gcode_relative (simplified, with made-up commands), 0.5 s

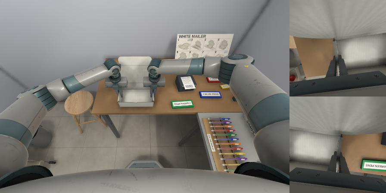R 609 -63 836, -1 0 -100, -1 -100 0, 9. L 612 162 835, 0 0 -100, 0 -100 0, 9. Base. Head -1 56. Camera 129 -1 1537, 56 -1 -83, -1 -100 0

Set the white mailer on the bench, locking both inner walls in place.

T1 G91 G1 X-0.3 Y-0.7 Z-27.2 A0.0 B0.0 C0.0 S5.7
T2 G91 G1 X-0.3 Y-0.7 Z-27.2 A0.0 B0.0 C0.0 S5.6
